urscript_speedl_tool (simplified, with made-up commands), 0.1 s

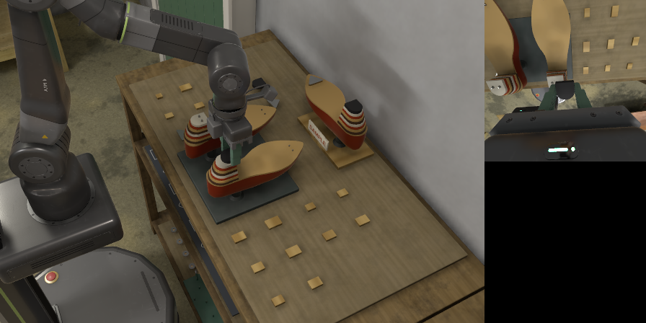R -23 856 767, 0 100 -1, 46 -1 -89, 35. Base. Camera 1919, 0 76 66, 100 0 0

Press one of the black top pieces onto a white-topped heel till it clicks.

speedl(in_tool([-0.005, -0.041, 0.063, 0.00, 0.00, 0.00]), a=5)
rq_move(201)
set_base([0.000, 0.000, 0.00])
